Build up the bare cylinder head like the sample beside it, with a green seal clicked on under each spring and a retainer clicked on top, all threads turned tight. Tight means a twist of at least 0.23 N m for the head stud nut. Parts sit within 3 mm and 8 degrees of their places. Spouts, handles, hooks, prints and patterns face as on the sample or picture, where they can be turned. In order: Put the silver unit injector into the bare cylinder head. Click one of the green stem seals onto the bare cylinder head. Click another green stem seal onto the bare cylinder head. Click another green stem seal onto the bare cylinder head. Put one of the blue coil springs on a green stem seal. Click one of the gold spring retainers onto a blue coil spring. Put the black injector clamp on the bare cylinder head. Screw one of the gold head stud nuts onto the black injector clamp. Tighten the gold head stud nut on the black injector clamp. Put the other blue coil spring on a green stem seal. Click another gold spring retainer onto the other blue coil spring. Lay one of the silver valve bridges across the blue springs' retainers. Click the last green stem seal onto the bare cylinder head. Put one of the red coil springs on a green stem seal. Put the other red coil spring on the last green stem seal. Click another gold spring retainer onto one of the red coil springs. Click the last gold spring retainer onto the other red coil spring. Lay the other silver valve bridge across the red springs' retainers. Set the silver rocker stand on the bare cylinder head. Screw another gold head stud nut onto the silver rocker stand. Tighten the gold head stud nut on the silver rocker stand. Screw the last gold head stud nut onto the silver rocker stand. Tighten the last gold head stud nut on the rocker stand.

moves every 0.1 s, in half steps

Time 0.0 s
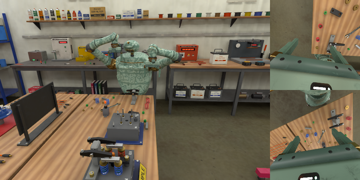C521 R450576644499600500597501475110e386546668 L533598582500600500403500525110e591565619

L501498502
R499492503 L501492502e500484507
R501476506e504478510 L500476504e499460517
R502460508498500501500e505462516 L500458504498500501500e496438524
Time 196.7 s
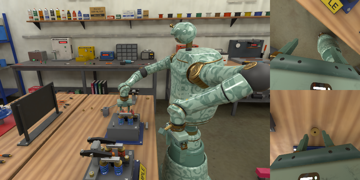C521 R476665536500600500598500519043e514592596 L541638400500600500469500595110e594541373

R501530502
R500524500
R500512500
hold
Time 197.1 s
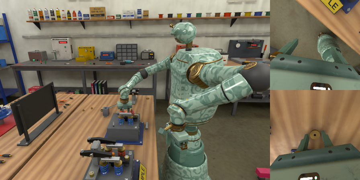C521 R476669536500600500598500519043e514595595 L541638400500600500469500595110e594541373

hold
R500500500500500500460
R500500500500500500460
R500500500500500500465
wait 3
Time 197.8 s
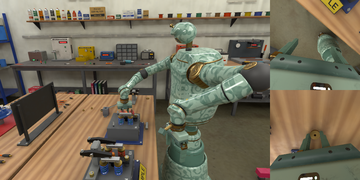C521 R476669536500600500598500519032e514595595 L541638400500600500469500595110e594541373

R501482497
R500460493
R500434481
R502418468
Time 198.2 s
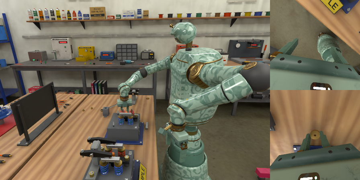C521 R476662534500600500598500519032e513591596 L541638400500600500469500595110e594541373

R502408457500500500500
R500406451
R501406443
R502410438
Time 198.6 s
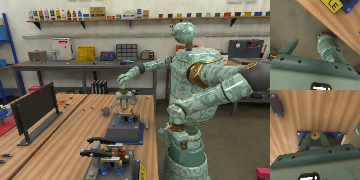C521 R476645526500600500598500518032e507582590 L541638400500600500469500595110e594541373

R501418429
R501426422
R501442413
R500458411
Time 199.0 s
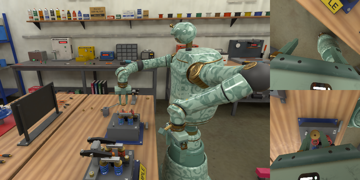C521 R475627508500600500598500518032e503573576 L541638400500600499469500595110e593541373

R500480427
R499496449
R500508474
R500512493
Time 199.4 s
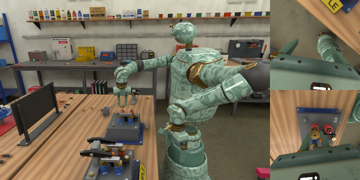C521 R475626497500600500598500518032e503571564 L541638400500600500469500595110e593541373

R501508502
R501504502
hold
hold
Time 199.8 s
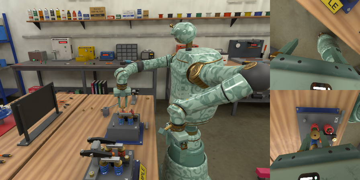C521 R475627497500600500598500518032e503572564 L541638400500600500469500595110e594541373

hold
R500502500
R498506501
R500508500
R500508500
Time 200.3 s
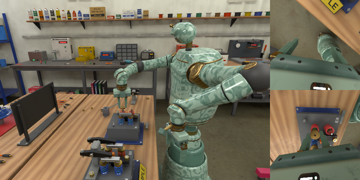C521 R475628497500600500598500518032e503573564 L541638400500600500469500595110e594541373

R500508500
R501510502
R501514502
R501518502
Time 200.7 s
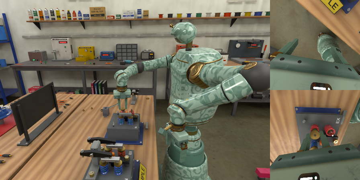C521 R475631497500600500598500518032e503574564 L541638400500600500469500595110e594541373

R500516500
R500514500
hold
hold
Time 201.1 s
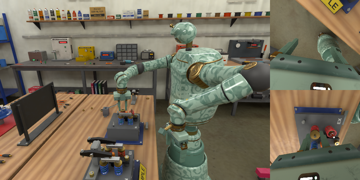C521 R475633497500600500598500518032e503576564 L541638400500600500469500595110e594541373

hold
R501500502499500498510
R501500502499500498508
R500500500
hold
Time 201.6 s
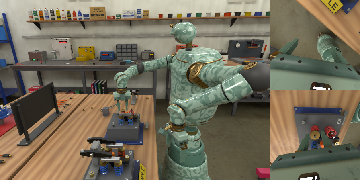C521 R475634497500600499598500518040e503576564 L541638400500600500469500595110e594541373

R502494499
R502482499
R500480500501500502473
R501488502
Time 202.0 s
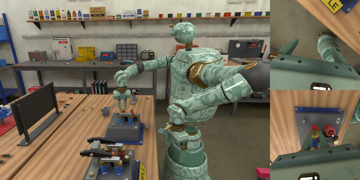C521 R475631497500600500598500518013e503575564 L541638400500600500469500595110e594541373

hold
hold
R500502500
R500510500
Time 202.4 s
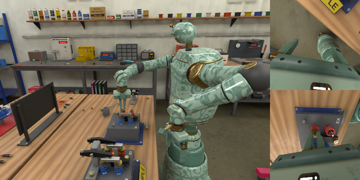C521 R475631497500600500598500518013e503575564 L541638400500600500469500595110e594541373

R500518500
R500524500
R501526502
R501534502
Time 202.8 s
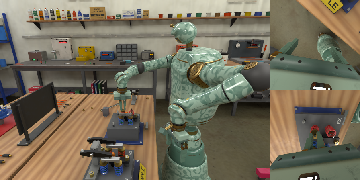C521 R475633497499600500598501518013e503576564 L542638400500600500469500595110e593541373

R499536503
hold
hold
R501502502
R501468506499498498503
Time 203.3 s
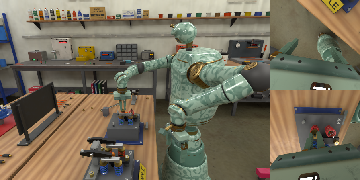C521 R475633497500600500598500518013e503576564 L542638400500600500469500595110e593541373

R507440524e494472532
R520432549500496500500e497470556
R534464578500494500500
R539496598500494500506
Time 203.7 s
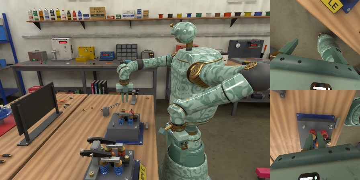C521 R480623508500600499598500521022e503571575 L541638400500600500469500595110e594541373

R541516609500494500500
R543520612502494499503
R544524611502494499500
R543526609502494499504
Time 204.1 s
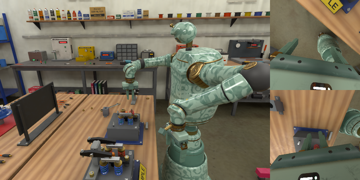C521 R488627531500600499597501526029e509574598 L541638400500600500469500595110e593541373

R543528609502494499500
R543528609502494499504
R543528609502494499500
R543530609502492499503
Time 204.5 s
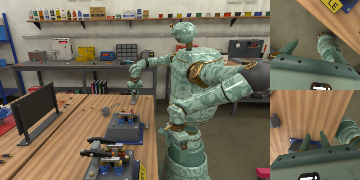C521 R496632550500600499596500529033e522575619 L541638400500600500469500595110e593541373

R543530609502492499500
R542530608502494499504
R541530606502494499500
R541532606502494499503
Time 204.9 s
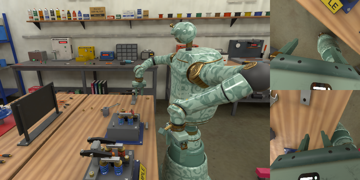C521 R505639573500600500594500534040e541574636 L541638400500600500469500595110e593541373

R541532606500494500500
R541534606500494500504
R540534604503494501500
R540536604503494501503
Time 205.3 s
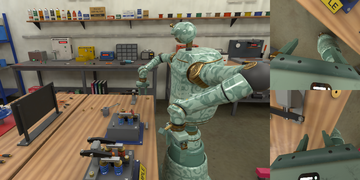C521 R515647597500600500592500539050e562569645 L541638400500600500469500595110e593541373

R540538604500494500500
R540538604500494500504
R539540603502494499500
R537544599502494499500
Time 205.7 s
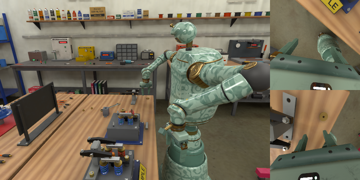C521 R523655619501600500590499543054e577562647 L541638400500600500469500595110e593541373

R531540582
R523534561
R515524536
R506516517
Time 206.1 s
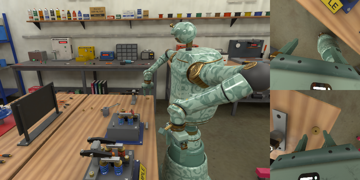C521 R528662630501600500590499544054e581560647 L541638400500600500469500595110e593541373

R501508506
R501506502
hold
hold
hold
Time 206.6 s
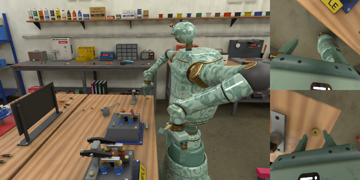C521 R528663630501600500590499544054e580561647 L541638400500600500469500595110e593541373

R501514497501500502493
R501530497499500503489
R503534498
R503526498
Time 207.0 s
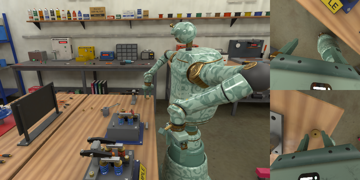C521 R528668630500600500590500544043e578562647 L541638400500600500469500595110e593541373

R502514499
hold
R500500500
R500500500500500500460
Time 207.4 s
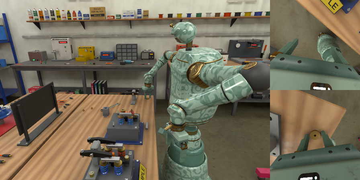C521 R528670630500600500590500544043e577563647 L541638400500600500469500595110e593541373

R500500500500500500460
R500500500500500500468
hold
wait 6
R498486492
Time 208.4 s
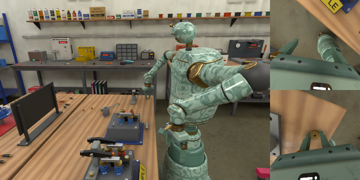C521 R528670630500600500590500544032e577563647 L541638400500600500469500595110e593541373

R494470478
R487458452
R480452425
R477454409
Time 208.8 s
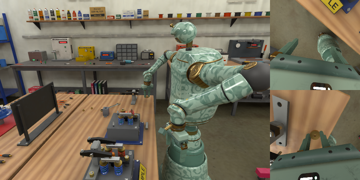C521 R525661618500600500590500544032e577563647 L541638400500600500469500595110e593541373

R473456402
R472460400
R473462399
R472464397e427528484
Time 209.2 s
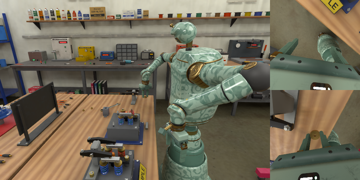C521 R519653597500600500590500544032e568568646 L541638400500600499469500595110e593541373

R472464397
R471464398
R474466396
R472466397
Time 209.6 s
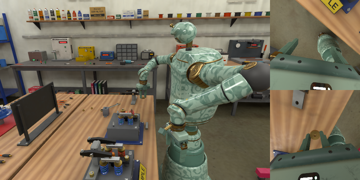C521 R513645576500600500590500544032e549574640 L541638400500600499469500595110e593541373

R471468396
R471470396e403514433
R471470396e406508424
R472470397e415504418
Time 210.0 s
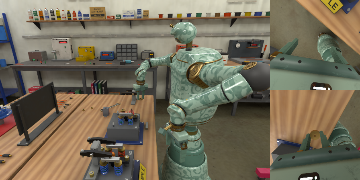C521 R507639554499600501590500544032e529578626 L541638400500600499469500595110e593541373

R472470397
R474470396
R473470395
R471472396
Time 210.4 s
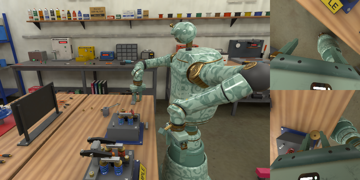C521 R501633533499600501590500544032e514577607 L541638400500600499469500595110e593541373

R471474396
R471474396
R471474396
R472478397
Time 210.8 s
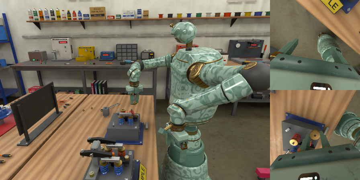C521 R494628511499600501590500544032e505575585 L541638400500600499469500595110e593541373

R473482402497500499500
R477486420
R483494442
R491504470
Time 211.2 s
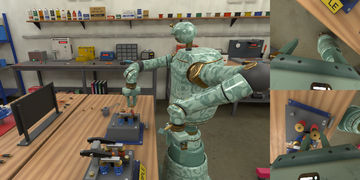C521 R490626495500600501590500544032e503573568 L541638400500600500469500595110e593541373

R496510490
R498510501
R499506503
hold
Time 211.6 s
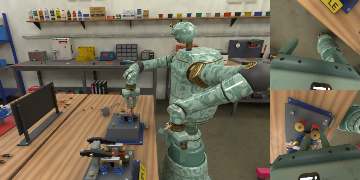C521 R490628495499600500590500544032e503574567 L541638400500600500469500595110e593541373

hold
hold
R501502502501500502500
R502506503
R504508502
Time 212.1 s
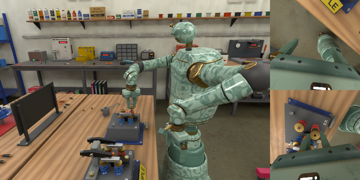C521 R490629495499600501590501544032e503574567 L541638400500600500469500595110e593541373

R501508502
R500510500
R500512500
R500514500
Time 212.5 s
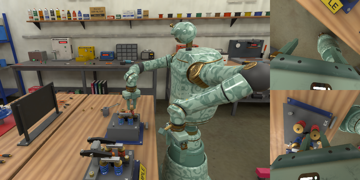C521 R490631495499600501590501544032e503576567 L541638400500600500469500595110e593541373

R501516502
R501516502
R499514503
hold
